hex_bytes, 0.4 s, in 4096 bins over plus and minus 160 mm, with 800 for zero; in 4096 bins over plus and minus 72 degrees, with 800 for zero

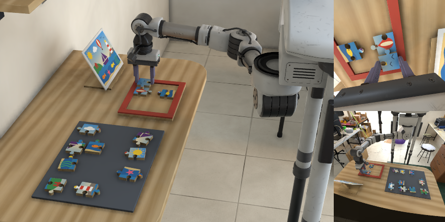R -99 989 1738, 0 100 -1, -98 0 22, 48. Base. Camera 1030, -1 54 84, 100 2 0

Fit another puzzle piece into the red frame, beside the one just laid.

7FB80285C800800800A70800800800
